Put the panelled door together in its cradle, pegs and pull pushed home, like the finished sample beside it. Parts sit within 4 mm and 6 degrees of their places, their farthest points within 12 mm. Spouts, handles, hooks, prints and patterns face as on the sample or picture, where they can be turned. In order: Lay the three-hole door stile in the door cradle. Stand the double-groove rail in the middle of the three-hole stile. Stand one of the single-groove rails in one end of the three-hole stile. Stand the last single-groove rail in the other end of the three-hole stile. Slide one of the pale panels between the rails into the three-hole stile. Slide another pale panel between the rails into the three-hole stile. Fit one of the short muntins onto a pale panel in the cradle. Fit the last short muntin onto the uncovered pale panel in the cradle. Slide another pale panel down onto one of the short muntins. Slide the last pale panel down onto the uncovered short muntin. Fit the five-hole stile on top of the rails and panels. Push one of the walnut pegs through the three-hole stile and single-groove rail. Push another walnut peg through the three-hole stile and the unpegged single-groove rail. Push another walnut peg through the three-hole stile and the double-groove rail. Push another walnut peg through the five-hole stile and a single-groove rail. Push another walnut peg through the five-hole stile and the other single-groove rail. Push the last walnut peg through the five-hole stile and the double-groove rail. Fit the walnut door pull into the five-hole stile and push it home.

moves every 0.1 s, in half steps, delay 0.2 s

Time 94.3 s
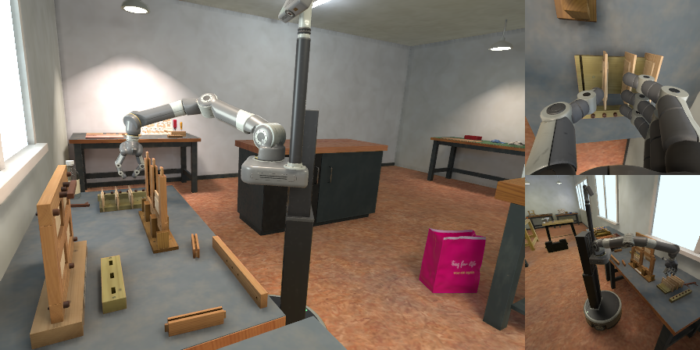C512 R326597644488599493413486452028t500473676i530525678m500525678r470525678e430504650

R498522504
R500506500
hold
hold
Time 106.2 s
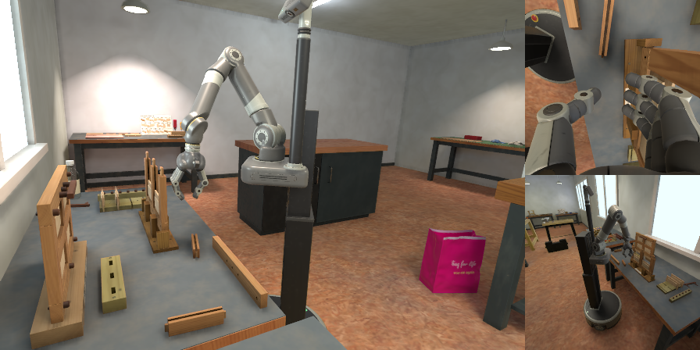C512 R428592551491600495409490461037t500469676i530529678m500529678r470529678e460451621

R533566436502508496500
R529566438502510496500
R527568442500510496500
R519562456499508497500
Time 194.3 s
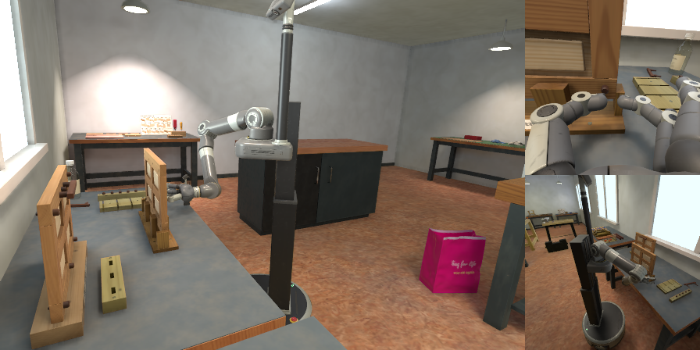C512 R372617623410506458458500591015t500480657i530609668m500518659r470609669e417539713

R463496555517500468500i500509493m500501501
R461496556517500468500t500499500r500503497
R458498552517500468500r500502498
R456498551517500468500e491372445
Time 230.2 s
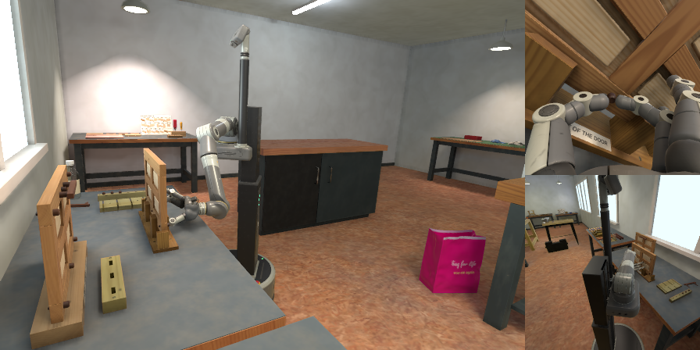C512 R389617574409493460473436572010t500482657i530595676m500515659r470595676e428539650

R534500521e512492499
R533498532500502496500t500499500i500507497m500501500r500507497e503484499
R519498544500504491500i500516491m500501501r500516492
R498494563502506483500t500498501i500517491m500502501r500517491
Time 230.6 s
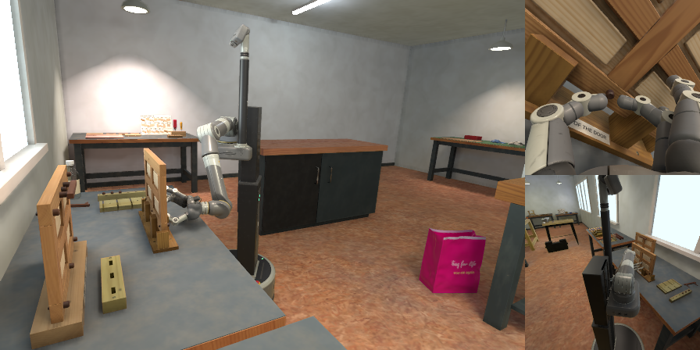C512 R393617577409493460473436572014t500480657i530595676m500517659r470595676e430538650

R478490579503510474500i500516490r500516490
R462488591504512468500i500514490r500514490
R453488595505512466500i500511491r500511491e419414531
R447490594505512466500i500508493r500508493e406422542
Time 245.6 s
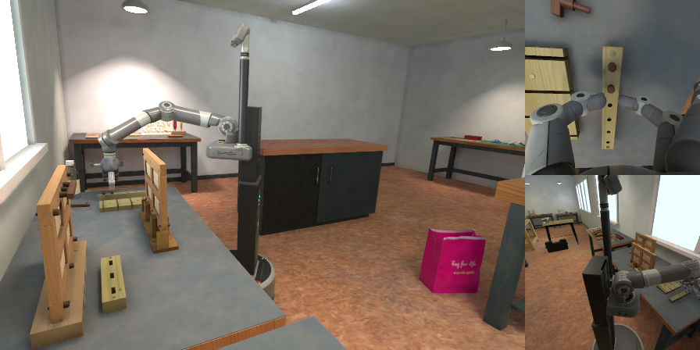C512 R288622669497600504452495587017t500479658i530625657m500519660r470625657e348515737

R500532500
R500526500t500505500m500495500
R500514500t500504500m500495500
Rt500503500m500495500
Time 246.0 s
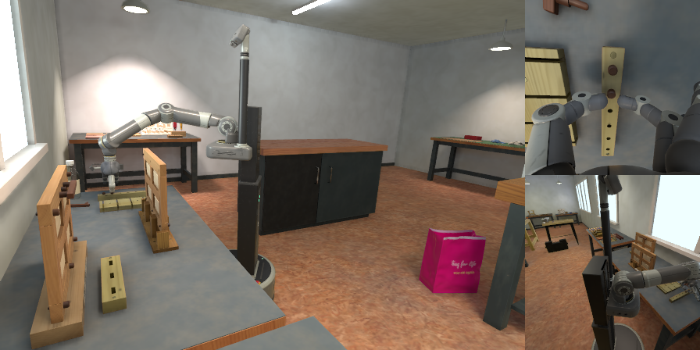C512 R288628669497600505452495587012t500481658i530625657m500517660r470625657e347518736

Rt500499499m500499499
Rt500501498i500497503m500495497r500497502
Ri500494505r500495505
Rt500504498i500493506m500494497r500493506
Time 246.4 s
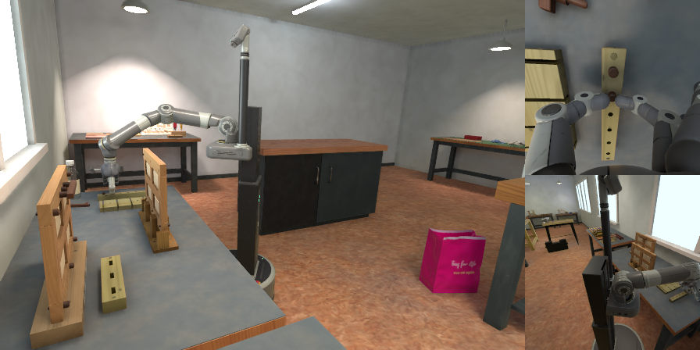C512 R288629669497600504452495587007t500483659i530625657m500514661r470625657e347519735

Ri500492506r500492506
Rt500505498i500492506m500493497r500492506
Ri500492506m500492496r500492506
R499498502t500506497i500492505r500492505
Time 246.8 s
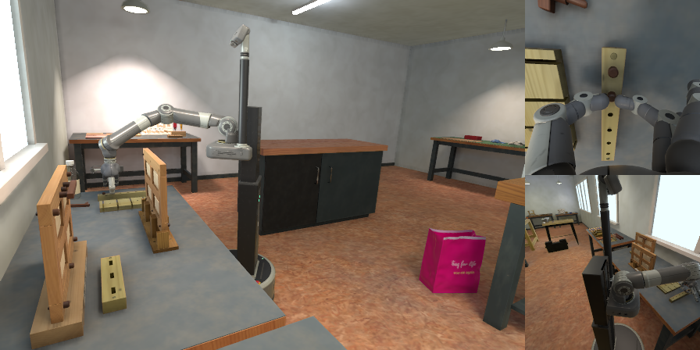C512 R288629669497600504452495587007t500483658i530618663m500513660r470618663e347519736

R500490500i500492505m500490495r500492505
R500480500i500492505r500492505
R502468501i500492505r500492505
R503460499i500492505r500492505
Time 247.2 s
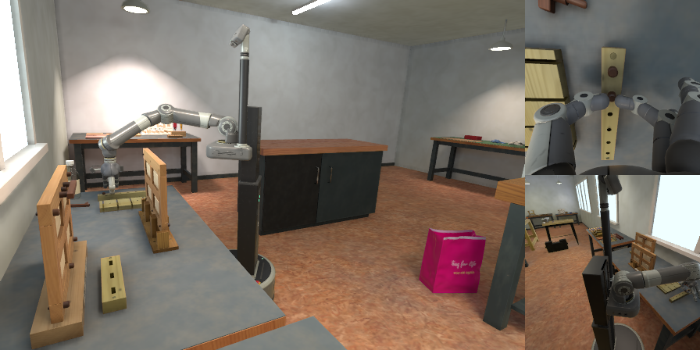C512 R288629669497600504452495587007t500483658i530608669m500514660r470608669e347519736

R511456497501500503500
R523454492501498507500
R551458482498494512500
R578464474498492517500
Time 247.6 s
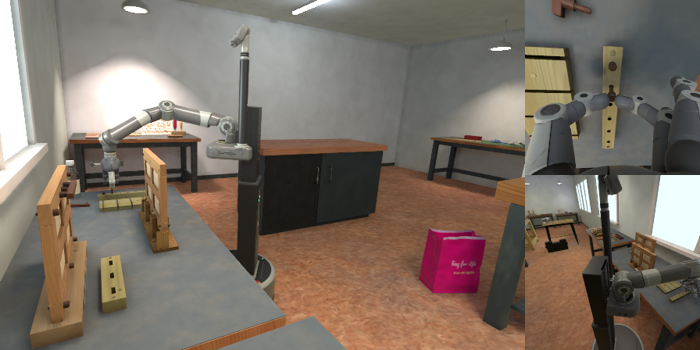C512 R289620669496600505452494587007t500483658i530599675m500513660r470599675e348512737

R593468471497492521500
R599470469497492523500e538414493
R601470469496492525500e542420482
R601470469498490524500e547424468
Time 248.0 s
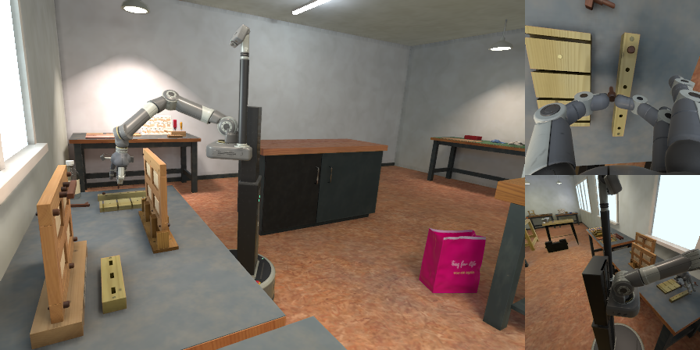C512 R304612664482598502448489585007t500483658i530598676m500513660r470598675e354495739

R600468466498490524500e551430457
R598468462497492523500e554438452
R594468460497492523500e555448445
R594468458497492523500e552458442
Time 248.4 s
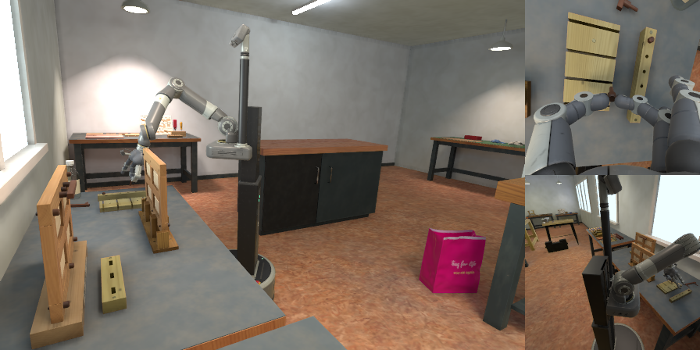C512 R326605656463593498445480581007t500483658i530598676m500513660r470598675e365477733

R594468453497492523500e552468437
R590470451499492522500e551478432
R588472447499492522500e550486429
R586472442497492523500e550494425
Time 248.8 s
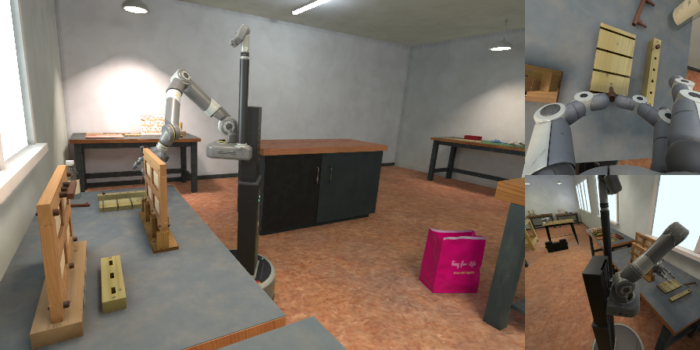C512 R347597647447584492445472579007t500483658i530598676m500513660r470598675e377467720

R584472438497492523500e553500424
R580472436497492523500e554506422
R576472432497492523500e554514422
R574474426498492524500e555520423
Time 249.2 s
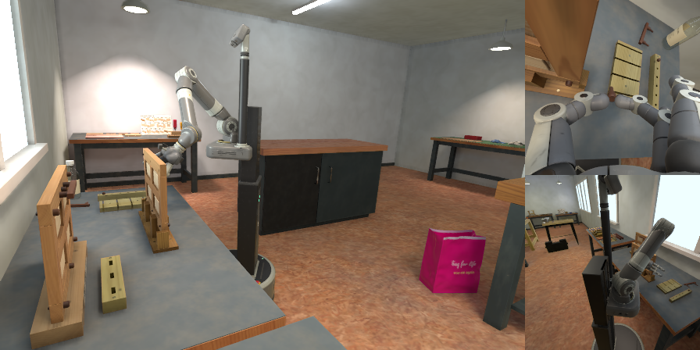C512 R366591634433573487445464576007t500483658i530598676m500513660r470598675e388465704

R569474424498490524500e559526425
R565474422496490525500e559528429
R560474419496492525500e557532433
R557476415497492523500
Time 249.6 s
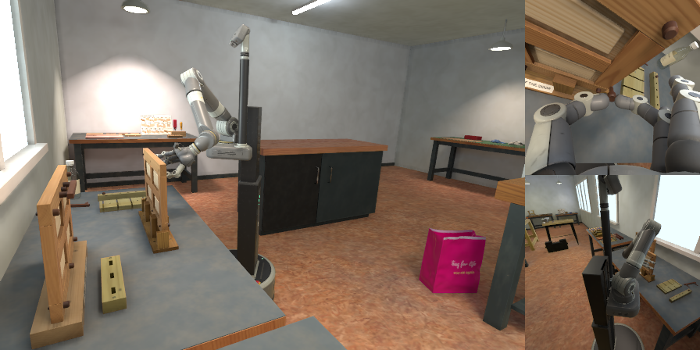C512 R382584617422560480448456573007t500483658i530598676m500513660r470598675e401469687

R557476412497492523500
R554474413497490523500
R551474414497490523500e552546451
R549476413497490523500e551550452
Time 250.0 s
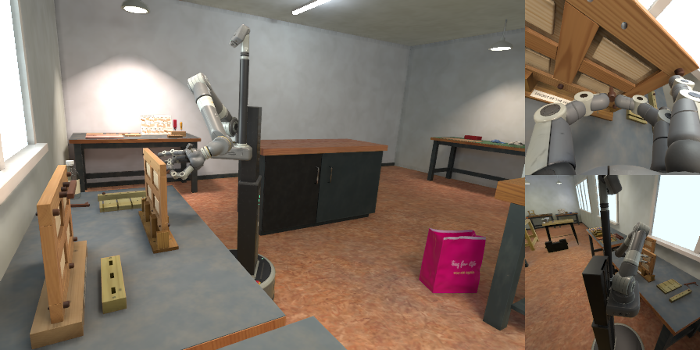C512 R395578598414544474452448571007t500483658i530598676m500513660r470598675e414477672

R549478410495490522500e553552456
R550476411495490522500e553556461
R550476411497490523500e551560464
R549476410496490525500e552564467
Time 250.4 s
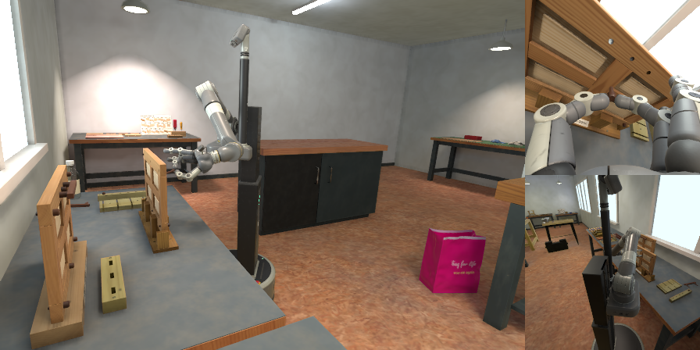C512 R406572578410528468457442569007t500483658i530598676m500513660r470598675e426488662

R548476412496490525500e550568470
R548476412497488523500
R539478416496488520500
R525482425497490519500
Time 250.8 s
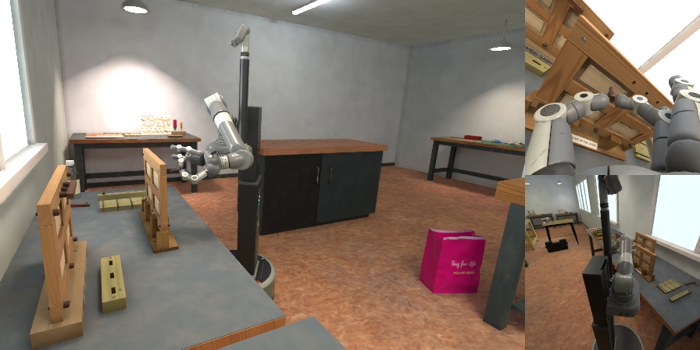C512 R418566558408510462464436568007t500483658i530598676m500513660r470598675e439503654

R505488441497492514500
R491492461498494508500
R489496483
hold
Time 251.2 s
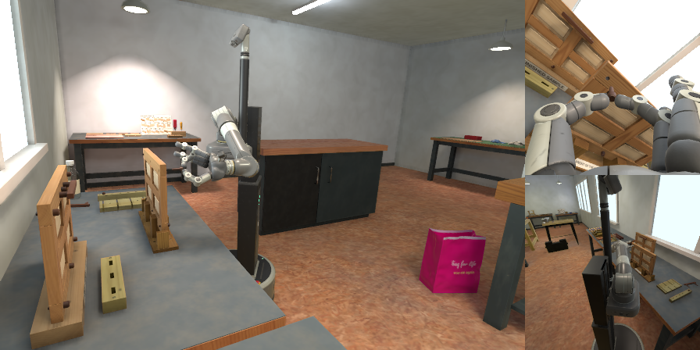C512 R424562541410497457470433568007t500483658i530598676m500513660r470598675e448518650

hold
R496498498
R488500493498498499500
R480502491
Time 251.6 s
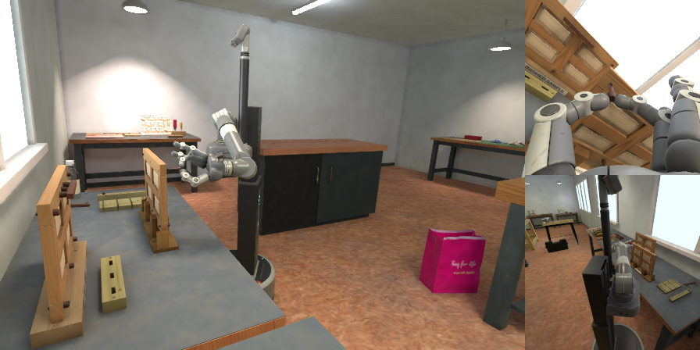C512 R423562539410496456470433568007t500483658i530598676m500513660r470598675e448520650

R480502491501498498500
R485500494
R489498496
R489498494
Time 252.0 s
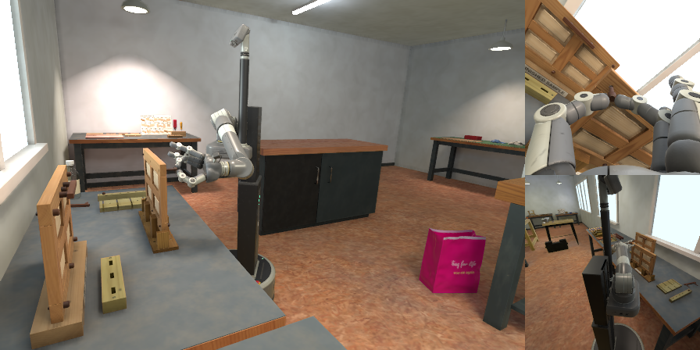C512 R419562537411497455468433567007t500483658i530598676m500513660r470598675e447520650

R488498493
R487498495
R487498495
R489496494
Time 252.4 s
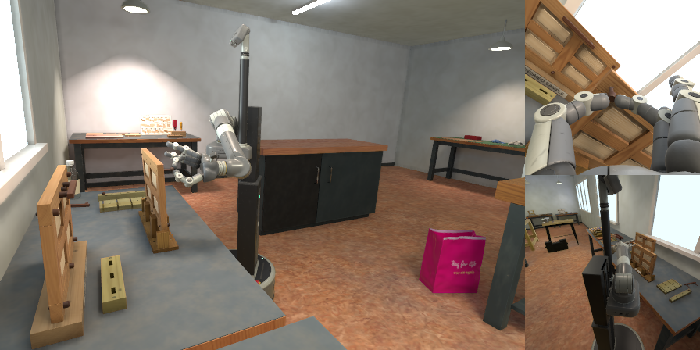C512 R417562536411497455468433567007t500483658i530598676m500513660r470598675e446521650

R493498496
R494498499
hold
hold
